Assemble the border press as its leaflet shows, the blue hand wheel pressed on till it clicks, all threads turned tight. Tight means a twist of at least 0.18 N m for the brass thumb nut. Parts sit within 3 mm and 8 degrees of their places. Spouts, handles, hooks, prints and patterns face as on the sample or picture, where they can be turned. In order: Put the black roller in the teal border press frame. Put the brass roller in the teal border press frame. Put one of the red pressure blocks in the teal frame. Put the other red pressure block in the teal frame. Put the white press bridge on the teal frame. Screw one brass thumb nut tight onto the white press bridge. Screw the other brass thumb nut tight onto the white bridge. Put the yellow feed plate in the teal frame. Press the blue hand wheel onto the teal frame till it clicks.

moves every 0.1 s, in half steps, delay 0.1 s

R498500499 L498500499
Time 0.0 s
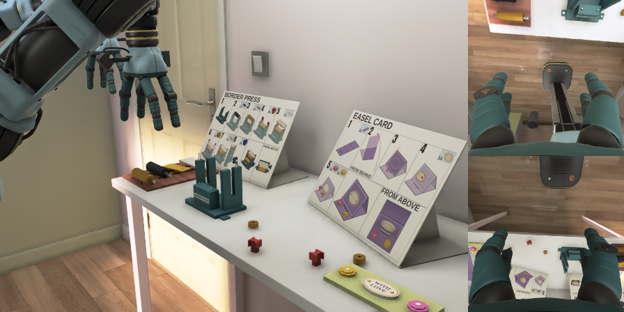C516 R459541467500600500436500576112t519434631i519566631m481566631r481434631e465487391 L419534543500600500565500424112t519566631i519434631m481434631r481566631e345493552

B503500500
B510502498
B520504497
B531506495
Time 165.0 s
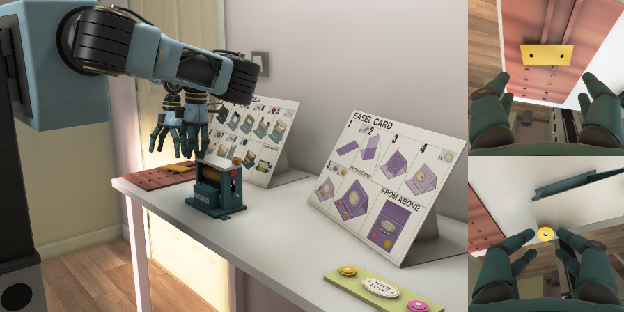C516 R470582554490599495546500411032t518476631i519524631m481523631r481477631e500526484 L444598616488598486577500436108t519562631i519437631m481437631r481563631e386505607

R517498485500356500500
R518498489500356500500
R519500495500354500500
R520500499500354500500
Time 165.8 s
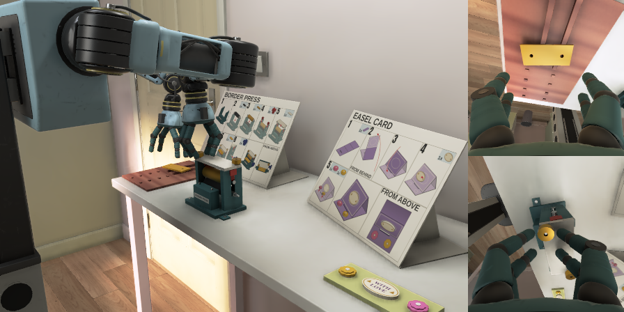C516 R476582553507599490583500556032t518476631i519524631m481523631r481477631e500518486 L444598616488598486577500436108t519562631i519437631m481437631r481563631e386505607

R508498515500354500500t500508498i500488497m500489497r500511497
R506498515500362500500t501504500i500496500m500497500r500503500
R501498514500376500500t501500500m500496501r500504501
R501498510500406500500m500498501r500502501
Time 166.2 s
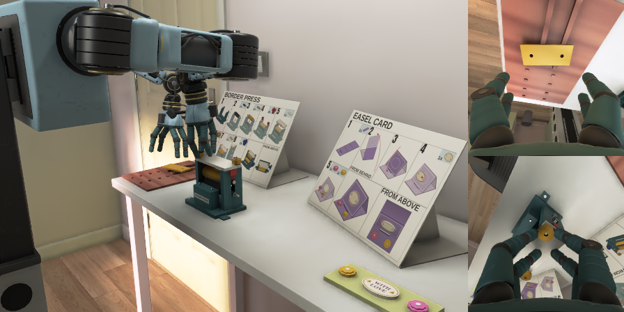C516 R478582556512599499505500600022t519481631i519519631m481516630r481484630e501515486 L444598616488598486577500436108t519562631i519437631m481437631r481563631e386505607

R499500504500444500500i500499500m500496501
Rt499512495i500481492m500485493r500515493
Rt499524489i500465481m500471482r500530482
Rt500531483i500456469m500464471r500537472
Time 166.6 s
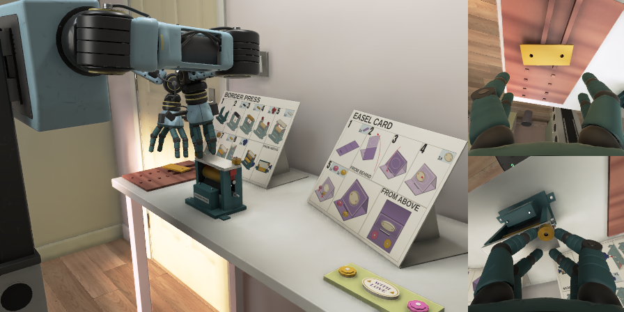C516 R478582557512599503473500596020t519482631i519518631m481510630r481489630e502514486 L444598616488598486577500436108t519562631i519437631m481437631r481563631e386505607

Rt500529483i500457470m500470476r500530476
R499498496500506500500t500530483i500457469m500470476r500530476
R500498494500532500500t500529484i500456469e496512501
R501498487500566500500r500531476
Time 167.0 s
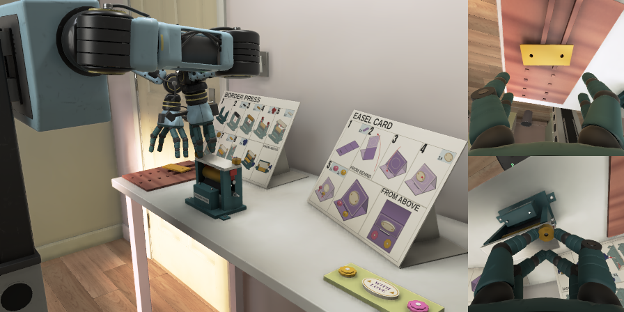C516 R478582557512599503473500596017t519484630i519517631m481505627r481495627e502514486 L444598616488598486577500436108t519562631i519437631m481437631r481563631e386505607

R500498484500602500500
R497496478500628498500
R492496477500642498500
R488498478500648498500
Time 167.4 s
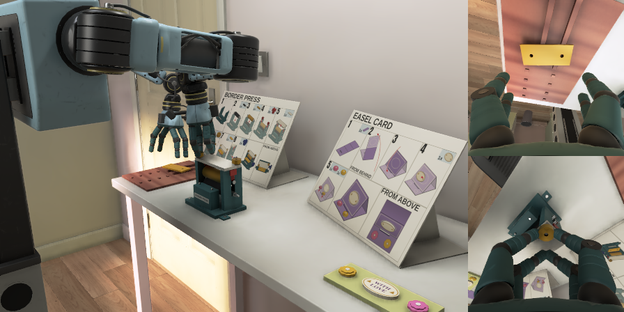C516 R478582555512599497521500598017t519484630i519517631m481505627r481495627e501516486 L444598616488598486577500436108t519562631i519437631m481437631r481563631e386505607

R485498481500648500500
R482498484500650500500
R481498488500650500500
R480498493500650500500
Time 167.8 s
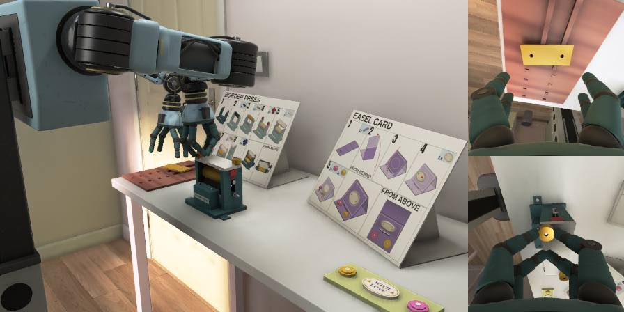C516 R476582552505599489592500538017t519484630i519517631m481505627r481495627e500520486 L444598616488598486577500436108t519562631i519437631m481437631r481563631e386505607

R479498497500650500500
R480498501500650500500
R481498505500648500500e498526492
R484496510500648500500e498528490
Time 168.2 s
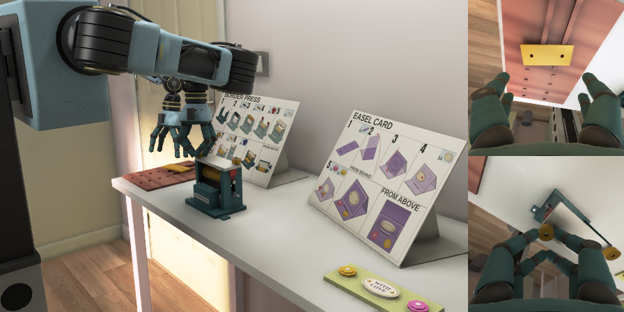C516 R472582552495599489589500455017t519484630i519517631m481505627r481495627e500523485 L444598616488598486577500436108t519562631i519437631m481437631r481563631e386505607

R486498512500650500500
R491498515500650500500
R496498516500650500500
R500496516500650500500
